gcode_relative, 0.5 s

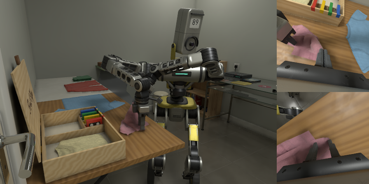R 444 -209 23, -4 -1 -100, 94 35 -4, 35. L 297 -265 99, 37 -53 -76, -81 -58 0, 2. Base. Camera 1257 -110 423, -95 -14 -27, -14 99 1

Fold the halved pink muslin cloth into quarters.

T1 G91 G1 X-0.9 Y-0.4 Z-5.2
T2 G91 G1 X0.0 Y0.0 Z0.0 A0.0 B0.0 C0.0 S4.4
